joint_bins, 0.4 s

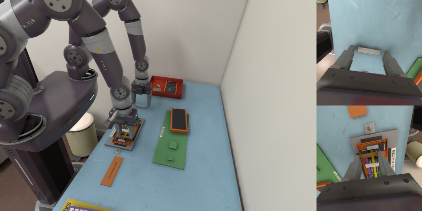R joints -29 15 32 114 12 16 -68, 328 -26 44, 2 7 -100, -100 7 -1, 43. L joints 8 14 35 117 0 14 -102, 337 230 27, 0 0 -100, 100 -8 0, 73. Torso joints 653. Base. Camera 494 -506 540, -7 82 -57, 99 13 7

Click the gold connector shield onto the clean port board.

128 134 134 124 134 121 122 90 128 134 132 125 128 122 128 198 128 128 128 128
